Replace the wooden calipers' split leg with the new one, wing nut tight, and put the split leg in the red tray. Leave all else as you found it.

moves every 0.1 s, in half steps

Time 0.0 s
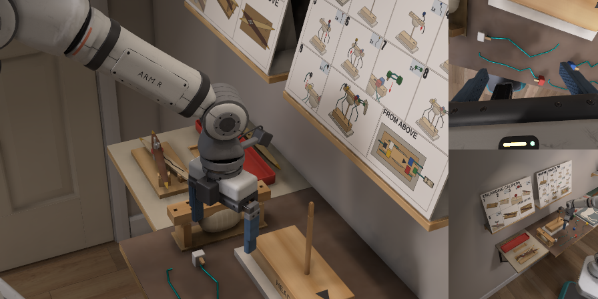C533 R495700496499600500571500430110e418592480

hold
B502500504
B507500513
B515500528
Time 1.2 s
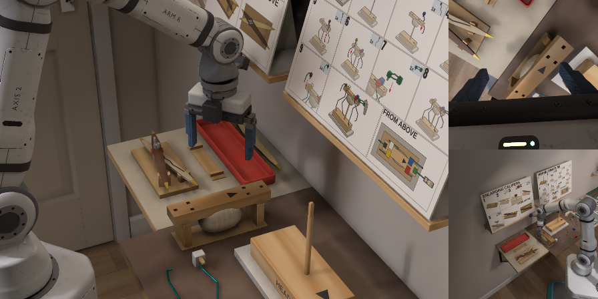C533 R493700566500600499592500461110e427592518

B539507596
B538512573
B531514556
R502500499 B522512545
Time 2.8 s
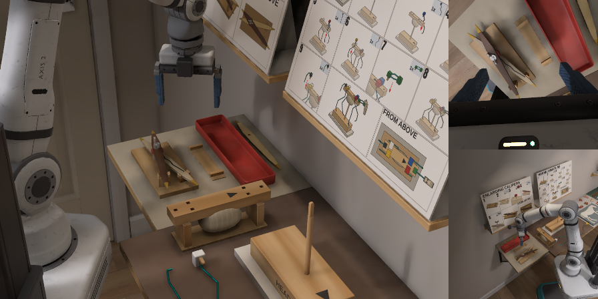C533 R478700607500600500599500487110e426592547

R477522508500502500460
R458538511500504500500
R438554517502506499500
R429564521500508500460
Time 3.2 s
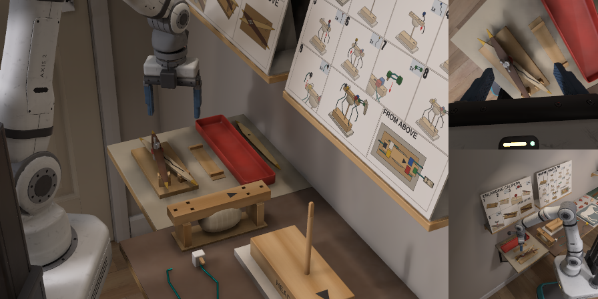C533 R467710610500600500599500484088e425592550

R432562518500508500460
R450546514500506500460
R467528509502502499466
R485514504
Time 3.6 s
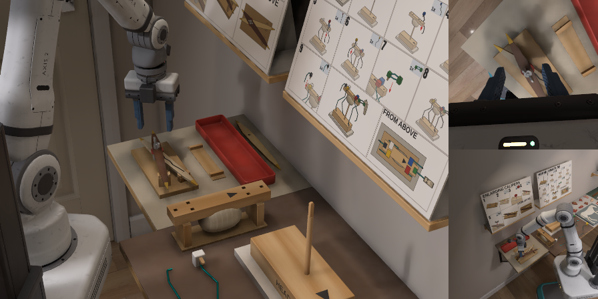C533 R458719612501600500598499480052e424594555

R494504500501500502500
R500500500
hold
R500502500
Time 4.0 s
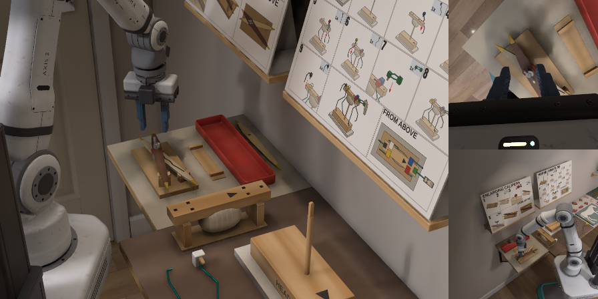C533 R458719612500600500598500480040e425594555

R497510495500502500500
R494520491498502501500
R494524493498502501500
R495522497
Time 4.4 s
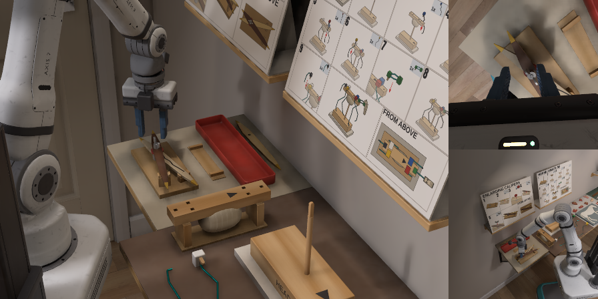C533 R457722611500600499598500479040e425595557

R495514503
R490504511
R483500513
R475498507
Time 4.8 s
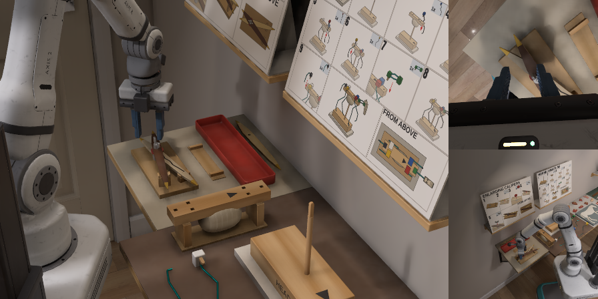C533 R454724613500600499598500479040e425595559

R470498489
R467498471
R478498456
R497500451
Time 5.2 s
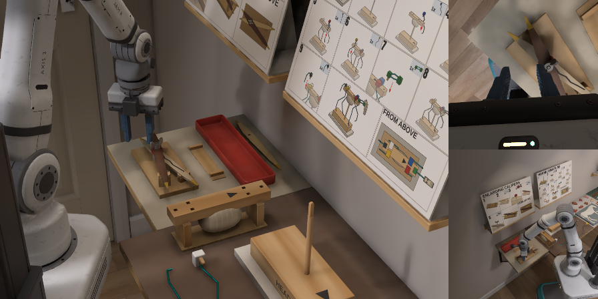C533 R449724607500600499598500479040e422594555

R516500458
R529500478
R536500503
R537500523
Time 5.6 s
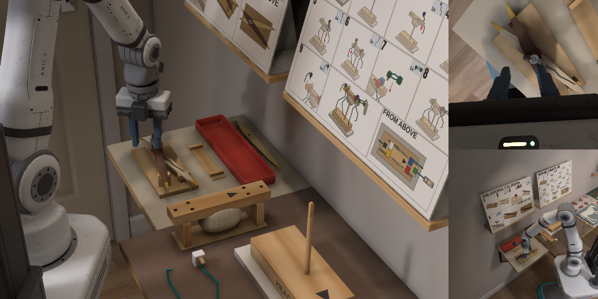C533 R455724604499600499598501479040e424593553

R523498539
R507498550
R489500542
R472500526
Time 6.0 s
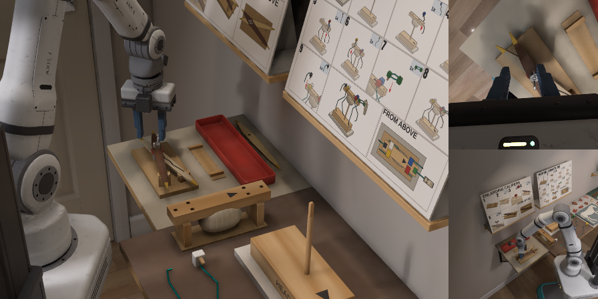C533 R455724612499600498598500479041e426595559

R466498503
R464498483
R475500461
R491500451
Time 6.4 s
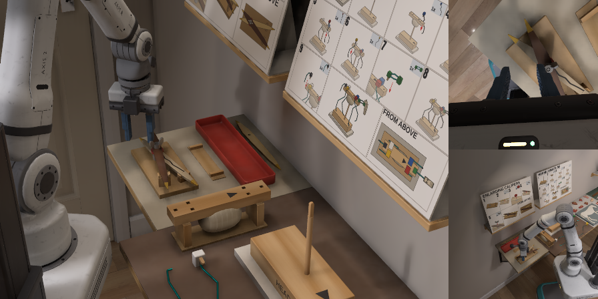C533 R449724608500600499598500479040e422594556

R511500456
R525500470
R536500495
R537500515
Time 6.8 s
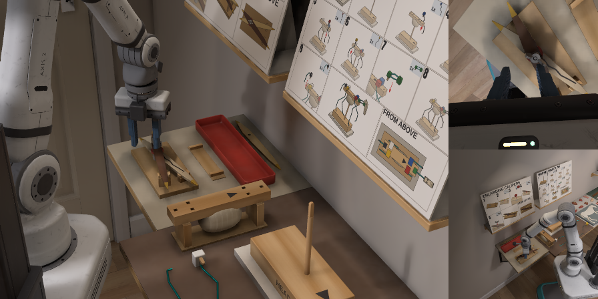C533 R454724604499600499598501479040e424593553

R528498534
R512498546
R494500545
R478500533
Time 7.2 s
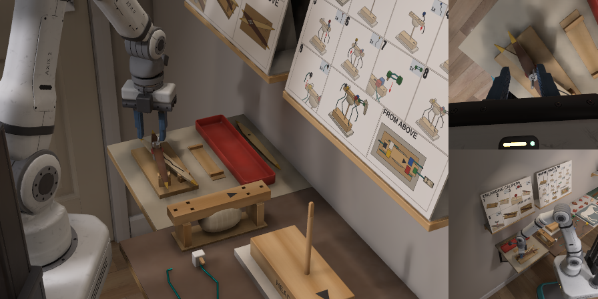C533 R455724612499600499598500479041e426595558

R467498509
R464498489
R471500468
R484500455
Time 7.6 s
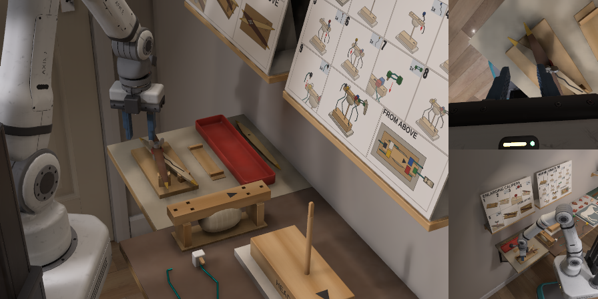C533 R450724609500600499598500479040e423594556

R502500452
R519498462
R533500485
R537500507
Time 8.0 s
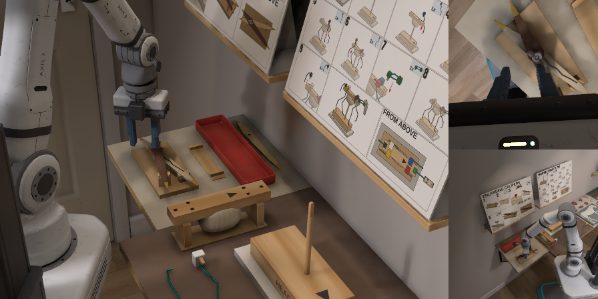C533 R454724603499600499598501479040e423593552

R533500529
R520500544
R500500548
R482500540
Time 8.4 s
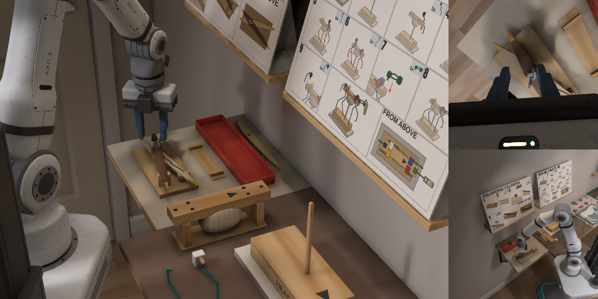C533 R456724612499600499598500479041e426595558

R469498517
R464498497
R468498473
R478500458
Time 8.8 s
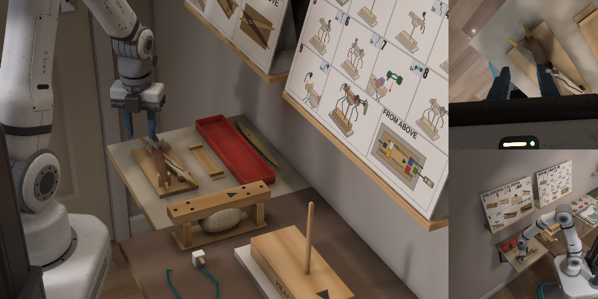C533 R450723610500600499598500479041e423594557

R498500453
R513500457
R529498476
R537500498
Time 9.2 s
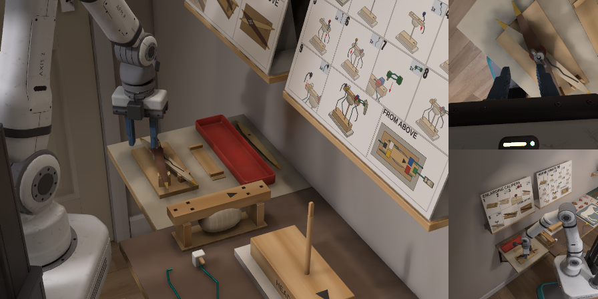C533 R453723603499600499598501479039e423593552

R535500522
R525500539
R511498541
R499500533
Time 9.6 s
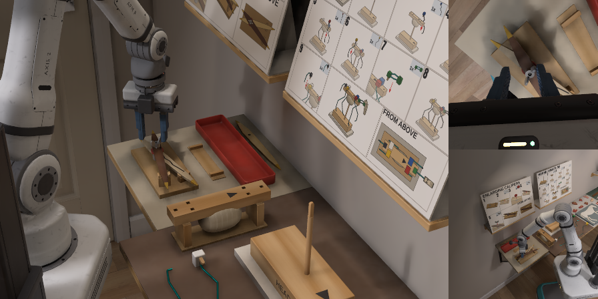C533 R457723610499600499598500479040e426595557

R493500520
R494500510500500500471
R504500493
R513500478
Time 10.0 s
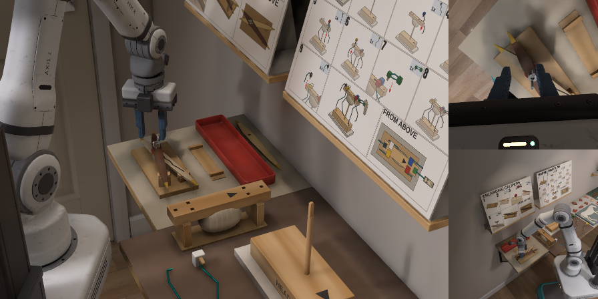C533 R457723611499600499598500479033e426595558

R516500473
R514502475
hold
R503500495
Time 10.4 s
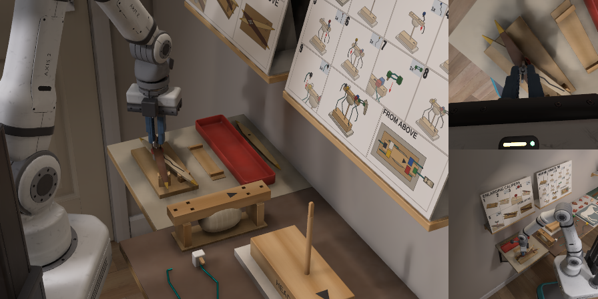C533 R459724607499600499598500479011e427595556

hold
R500500500500500500488
hold
hold
hold
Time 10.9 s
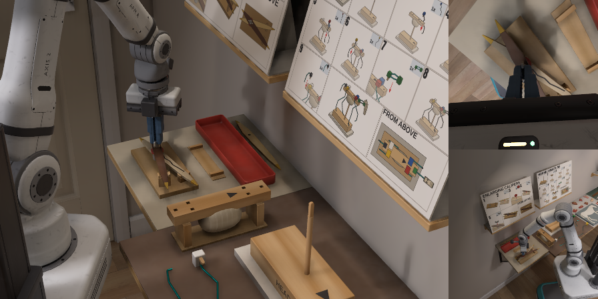C533 R459724607499600499598501479003e427595556

hold
hold
R502498499500480500500
R502498499500446500500
R502498499500420500500
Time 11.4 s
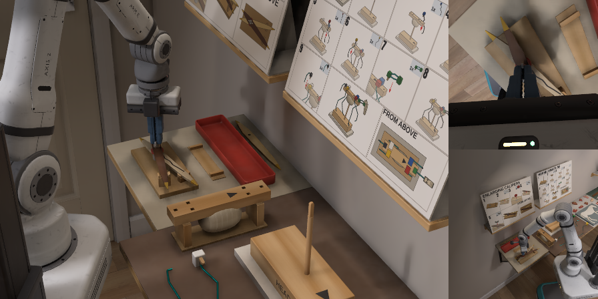C533 R459724607499600499600501496003e427595556

R502496499500410500500
R502496499500408500500
R502494499500408500500
R502490499500428500500
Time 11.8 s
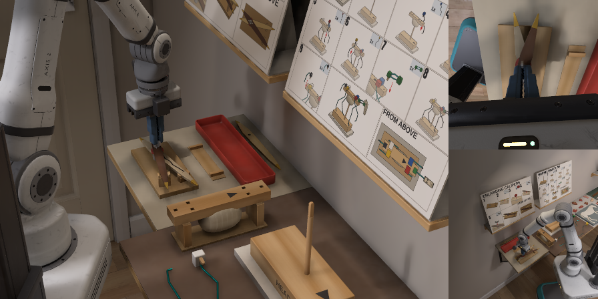C533 R459724607499600499586501551003e426594556

R502482499502464499500
R500484500
hold
hold
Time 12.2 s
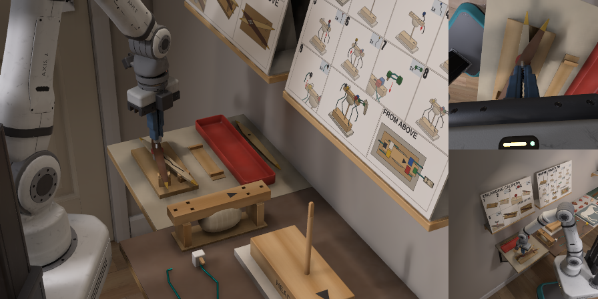C533 R459721606500600500571501570003e425593554

R500500500
hold
R498498499500504500500
R495500497498508501500
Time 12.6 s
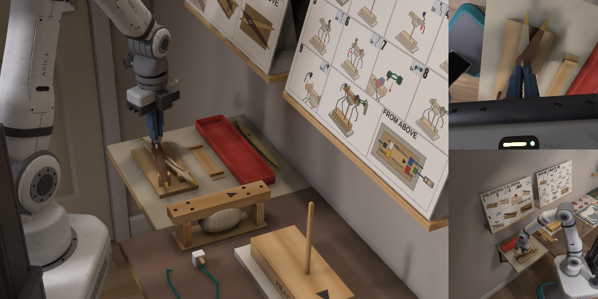C533 R459721606500600499572501569003e425593553

R488502493498516501500
R480504489500526500500
R474508486500534500500
R473516484500536500500
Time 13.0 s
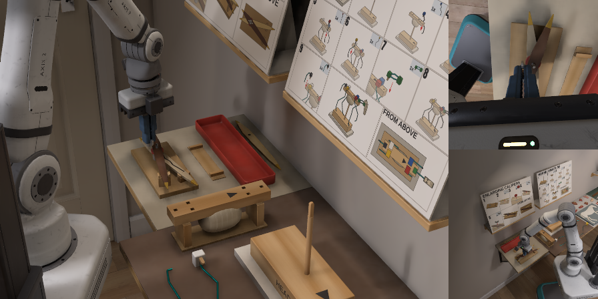C533 R454722604499600499585501553003e424593553

R475528486500532500500
R481540491500524500500
R488540495501514502500
R497530497
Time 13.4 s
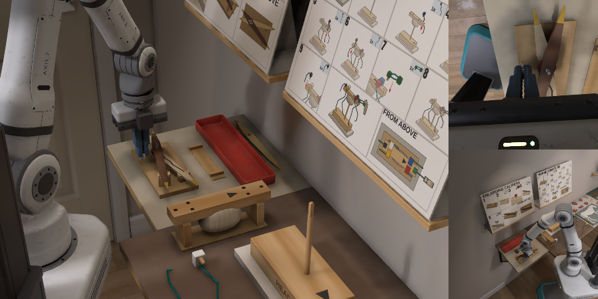C533 R451730602499600499592502540003e425594556

R501516498500502500500
R500508500
R498504501500500500514
R500502500500500500512
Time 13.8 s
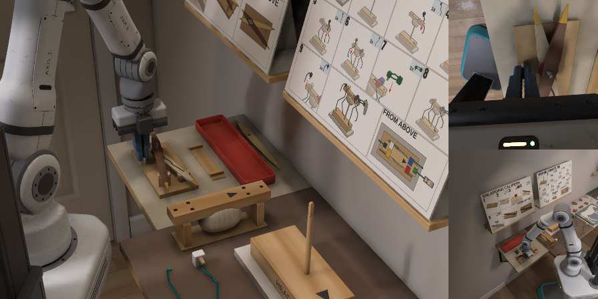C533 R451732602499600499592502539008e426595558

hold
hold
hold
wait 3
R500494500
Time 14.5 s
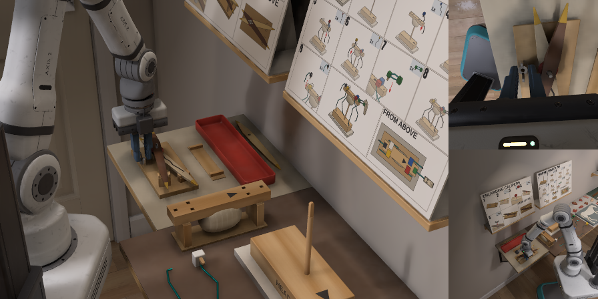C533 R451732602499600499592502539015e426595558

R500486500
R500478500
R501474498500500500515
R511474493500506500500
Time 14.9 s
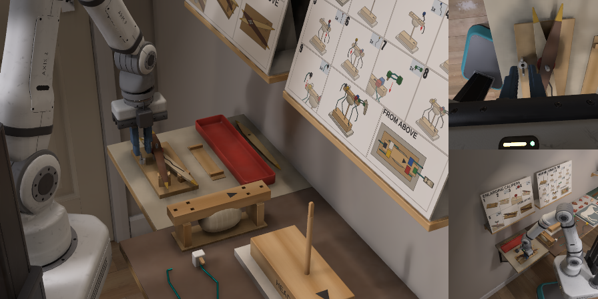C533 R451727602499600499592501539020e424594555

R524476487500514500500
R537484482500522500500
R542492478500526500500
R534500480498520501500
